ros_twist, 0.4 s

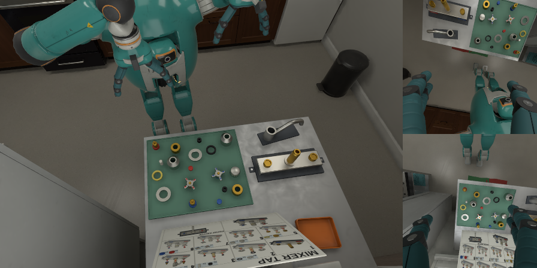R 430 -87 389, 0 0 -100, 0 100 0, 126, tips 0 -75 146, 12 74 147, -12 74 147. L 379 220 452, 0 0 -100, 0 -100 0, 126, tips 0 75 145, 12 -74 147, -12 -74 147. Base. Camera 905 -59 877, -48 14 -86, 30 95 -1

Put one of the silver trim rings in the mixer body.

right_twist: {linear: {x: 0.000, y: 0.000, z: 0.000}, angular: {x: 0.00, y: 0.00, z: 0.00}}
right_gripper: {position: 0.126}
right_thumb: {thumb_x: 0.000, thumb_y: 0.000, thumb_z: 0.000}
right_index: {index_x: 0.000, index_y: 0.000, index_z: 0.000}
right_middle: {middle_x: 0.000, middle_y: 0.000, middle_z: 0.000}
left_twist: {linear: {x: 0.001, y: 0.000, z: 0.000}, angular: {x: 0.00, y: 0.00, z: 0.00}}
left_gripper: {position: 0.126}
left_thumb: {thumb_x: 0.000, thumb_y: 0.000, thumb_z: 0.000}
left_index: {index_x: 0.000, index_y: 0.000, index_z: 0.000}
left_middle: {middle_x: 0.000, middle_y: 0.000, middle_z: 0.000}
cmd_vel: {linear: {x: 0.039, y: 0.003}, angular: {z: -0.292}}
